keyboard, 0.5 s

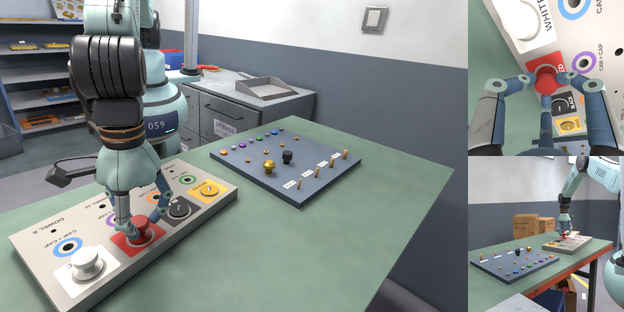R -150 316 340, 0 100 -1, -3 1 100, 36, tips 0 -26 146, 23 13 147, -22 13 146. Base. Camera 383, 2 47 88, 100 -4 0

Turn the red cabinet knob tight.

> a1 e1 x21 thumb 0 30 -15 index -34 -21 -24 middle 34 -20 -24
